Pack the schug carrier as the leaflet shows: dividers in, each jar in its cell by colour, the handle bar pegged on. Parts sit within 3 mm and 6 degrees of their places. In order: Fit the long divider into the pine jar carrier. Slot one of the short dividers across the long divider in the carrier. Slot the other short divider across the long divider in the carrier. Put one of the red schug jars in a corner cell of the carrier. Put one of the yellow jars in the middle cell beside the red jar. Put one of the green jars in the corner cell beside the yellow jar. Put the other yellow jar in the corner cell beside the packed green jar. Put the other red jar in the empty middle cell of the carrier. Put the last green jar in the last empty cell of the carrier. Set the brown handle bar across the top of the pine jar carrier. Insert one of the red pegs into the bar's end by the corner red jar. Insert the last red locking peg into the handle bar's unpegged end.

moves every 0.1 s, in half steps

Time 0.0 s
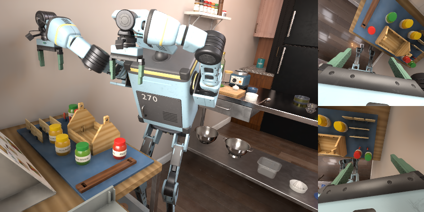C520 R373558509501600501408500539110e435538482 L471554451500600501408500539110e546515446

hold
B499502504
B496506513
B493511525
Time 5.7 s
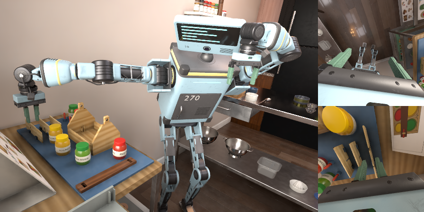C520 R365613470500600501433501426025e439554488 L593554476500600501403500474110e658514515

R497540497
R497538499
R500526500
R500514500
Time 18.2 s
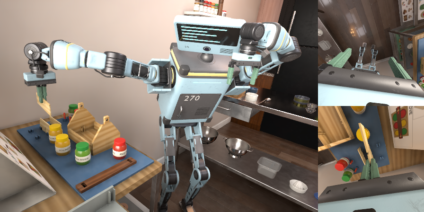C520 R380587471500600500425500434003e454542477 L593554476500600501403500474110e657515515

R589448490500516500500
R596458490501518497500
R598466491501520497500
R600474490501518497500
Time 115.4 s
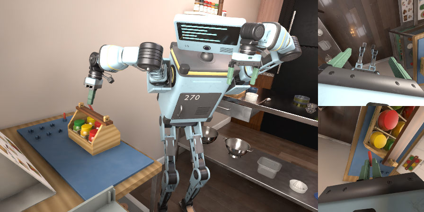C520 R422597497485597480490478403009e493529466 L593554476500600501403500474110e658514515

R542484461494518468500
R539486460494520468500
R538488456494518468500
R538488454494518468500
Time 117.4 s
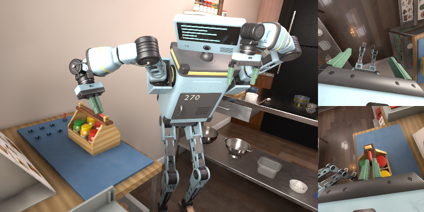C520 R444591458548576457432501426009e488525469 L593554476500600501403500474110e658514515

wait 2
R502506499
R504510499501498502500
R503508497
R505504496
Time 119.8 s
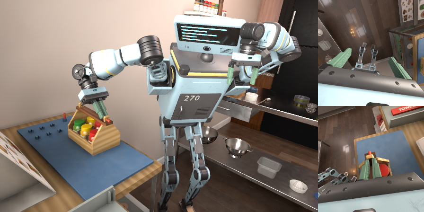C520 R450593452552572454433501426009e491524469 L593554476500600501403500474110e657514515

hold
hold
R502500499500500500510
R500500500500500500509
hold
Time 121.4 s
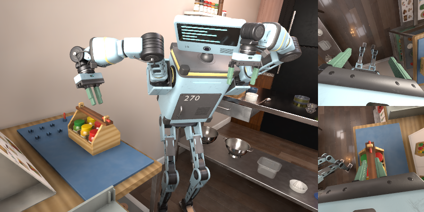C520 R439581462537586465441493420024e493521470 L593554476500600501403500474110e658514515

R447486551514488531500
R445496552512488532500
R443504552512488532500
R443512552514488531500e490510495
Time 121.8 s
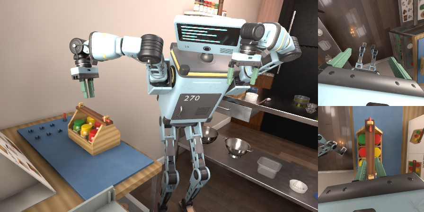C520 R429580472521594474449488415024e492523469 L593554476500600501403500474110e658514515

R445516552514488531500
R447520551512488532500
R447526549512488532500
R447530549512488532500
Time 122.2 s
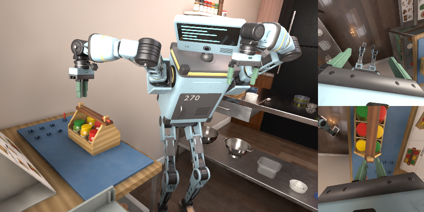C520 R415584484497599486462486408024e489527468 L593554476500600501403500474110e658514515

R448532547512490532500
R450534546512490532500
R452536545514488531500
R453538543515488533500
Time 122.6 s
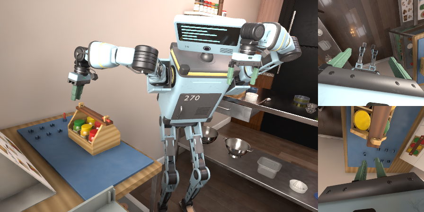C520 R404592494475597494474487404024e487533465 L593554476500600501403500474110e658514515

R452540541513488534500
R454540540512490532500
R456540540512490532500
R458542539512488532500
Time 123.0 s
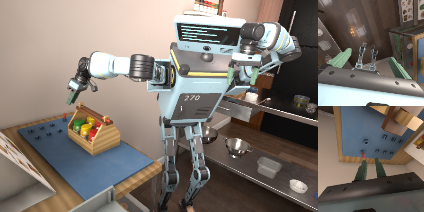C520 R394601503453588499485491402024e484541463 L593554476500600501403500474110e658514515

R459544536512488532500
R463542533512490530500
R466538530511492528500
R473528521509492520500
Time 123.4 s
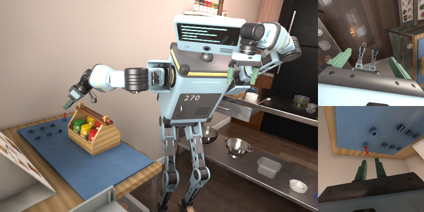C520 R386609509437577502494497400024e480554461 L593554476500600501403500474110e658514515

R484518516507494515500e491538499
R492510507
R498504501
hold
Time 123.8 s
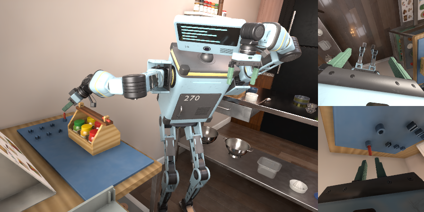C520 R383612512430571502497500400024e478559461 L593554476500600501403500474110e658514515

hold
hold
R499516498
R499532496
R499538496
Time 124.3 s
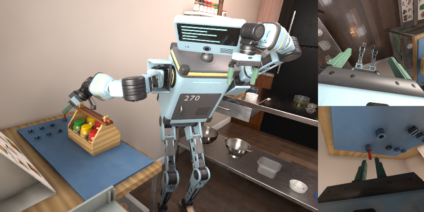C520 R383617512430571502497500400024e478562461 L593554476500600501403500474110e658514515

R499532498
R500522500
R500512500498500501500
hold
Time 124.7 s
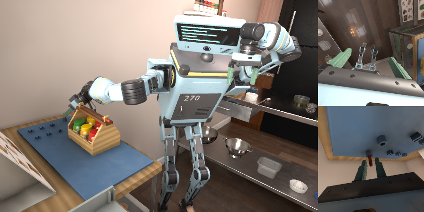C520 R383621511430571502497500400024e478565461 L593554476500600501403500474110e658514515

R501502502
hold
R500500500500500500476
hold
hold
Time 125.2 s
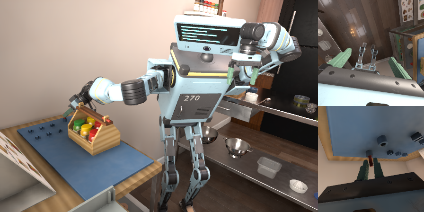C520 R383621512430571502497500400010e478566461 L593554476500600501403500474110e658514515

hold
hold
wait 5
R500480500499500498500e498476501
R502462499498502494500e495454504
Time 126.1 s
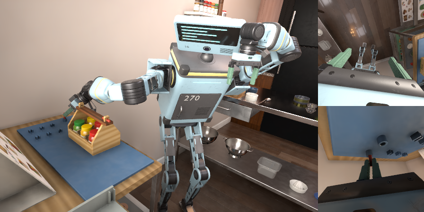C520 R383620511430571502497500400009e478564461 L593554476500600501403500474110e658514515

R507462496492506484500
R512474492489510474500
R515478489488512468500
R517480486487514466500
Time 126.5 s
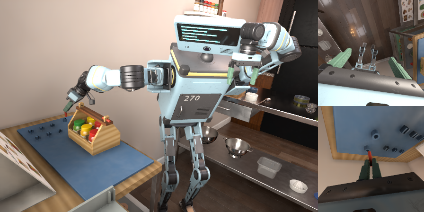C520 R385613510443582501490494401009e475549464 L593554476500600501403500474110e658515515

R517480486487514466500
R518478486487512466500
R521478487487512466500
R520478485487514466500
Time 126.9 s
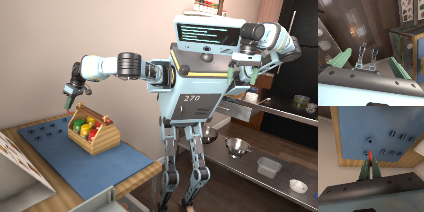C520 R389608507465594497478488403009e471539468 L593554476500600501403500474110e658515515

R520478485487514466500
R520478483487512466500
R520478483485512467500
R520476483485514467500
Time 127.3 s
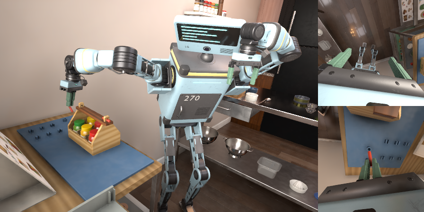C520 R394603503489599490465487407009e465535473 L593554476500600501403500474110e658515515

R520476483488514468500
R521476480488512468500
R521476480485512467500
R521476480485514467500
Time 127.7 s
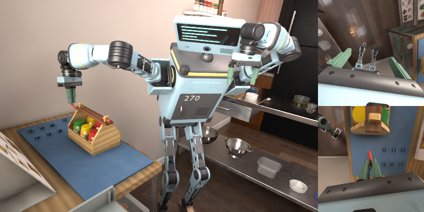C520 R398598500509598482454488412009e460531478 L593554476500600501403500474110e658515515

R521476480487514466500
R521476480487512466500
R520476479485512467500
R520476479485514467500
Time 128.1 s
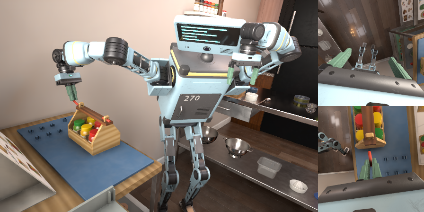C520 R403592495533589469441493419009e454529483 L593554476500600501403500474110e658515515

R520482479488512468500
R518490479489510472500
R512504486491508480500
R506512494494506487500
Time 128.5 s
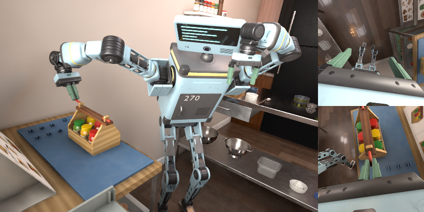C520 R407590491547578459434500425009e450529487 L593554476500600501403500474110e658515515

R503512497
hold
R500500500
hold
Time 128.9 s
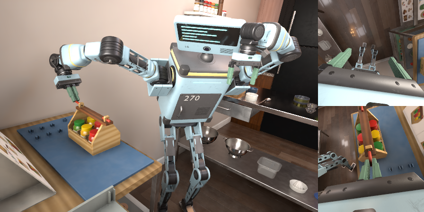C520 R407591491549576457433501426009e449529488 L593554476500600501403500474110e658515515

hold
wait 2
R501504497
R501506497500502500500
R503506497
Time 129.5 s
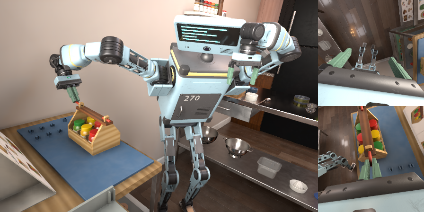C520 R407592491548576457433501426009e449529488 L593554476500600501403500474110e658515515

R505504496
R504502494
R504500494
R504500494
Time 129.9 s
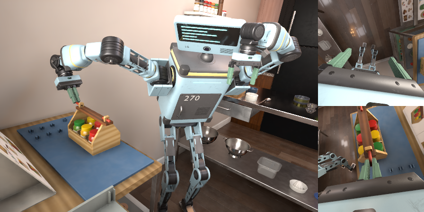C520 R408592490548576457433501426009e450529487 L593554476500600501403500474110e658515515

R505500496
hold
R502500499
hold
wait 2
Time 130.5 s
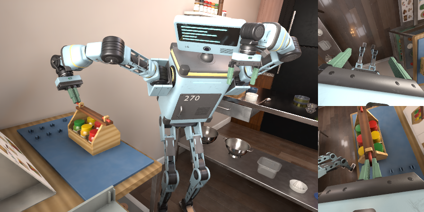C520 R409592489548576457433501426009e451529486 L593554476500600501403500474110e657514515

R506500494497500497500
R513500487494500494500
R516502484494500494500
R517502486496500495500
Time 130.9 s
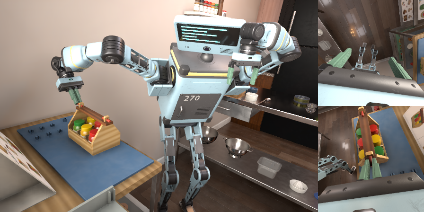C520 R411593487551573454433501426009e451528486 L593554476500600501403500474110e658515515

R513502487497500497500
R510502491497500497500
hold
R504500499
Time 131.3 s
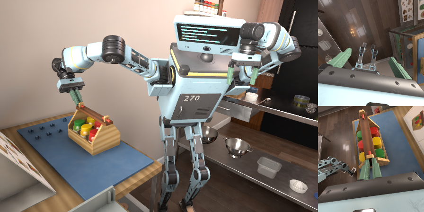C520 R413593485552571453432501426009e452528486 L593554476500600501403500474110e657514515

hold
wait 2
R502500499500500500510
R500500500500500500509
hold
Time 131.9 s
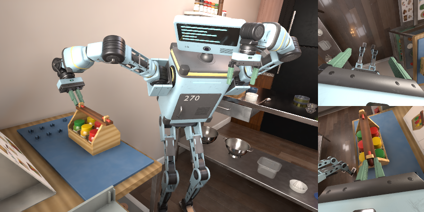C520 R413593485552571453432501426018e452528486 L593554476500600501403500474110e658514515

hold
hold
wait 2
R496482506501500502540
R492464513504500505540
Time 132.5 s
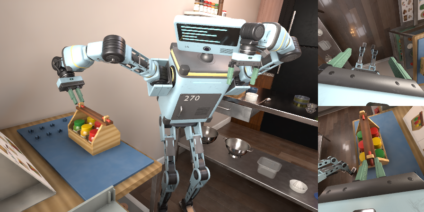C520 R412590486551572453432500426029e452528486 L593554476500600501403500474110e658515515

R501454523513500513538
R514452529519500519500
R521452533523500524500
R524452536525500525500
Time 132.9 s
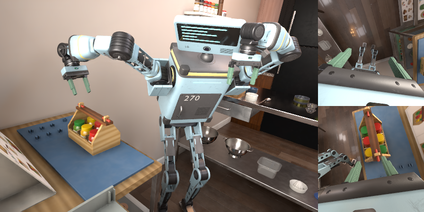C520 R416580493539585464432500426059e461523482 L593554476500600501403500474110e657514515

R523456537523500524500
R519462534520498521500e550488479
R515470527516498516500e537490486
R512480517511500509500
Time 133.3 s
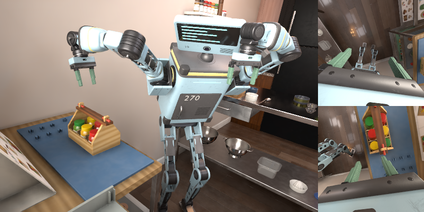C520 R419573499527593475433500426059e472521477 L593554476500600501403500474110e657514515

R505492509
R501498502503500501500
hold
hold
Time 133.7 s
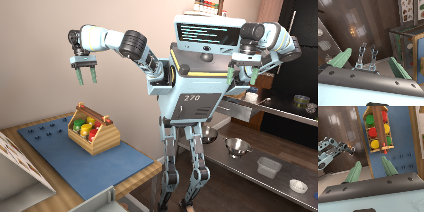C520 R420572500525594478432501426059e474521476 L593554476500600501403500474110e658514515

hold
hold
hold
hold
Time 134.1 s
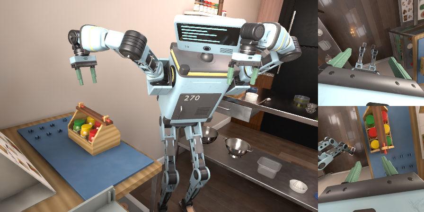C520 R420572500525594478432501426059e474521476 L593554476500600501403500474110e658514515

hold
hold
hold
hold
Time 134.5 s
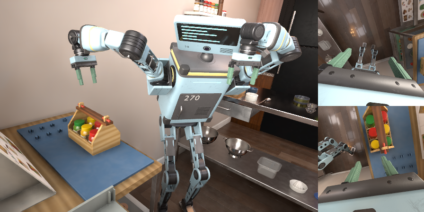C520 R420572500525594478432501426059e474521476 L593554476500600501403500474110e658514515

done
